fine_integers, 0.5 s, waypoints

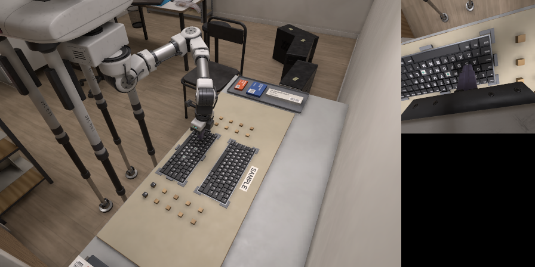R 572 23 40, -15 1 -99, 11 99 -1, 0. Base. Camera 921 -640 807, -33 62 -71, 91 42 -5
57173,2298,3965,-1640,-29897,-44,0,0,0,0

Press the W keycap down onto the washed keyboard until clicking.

57237,2304,1730,-1595,-29328,-126,0,-4,0,0
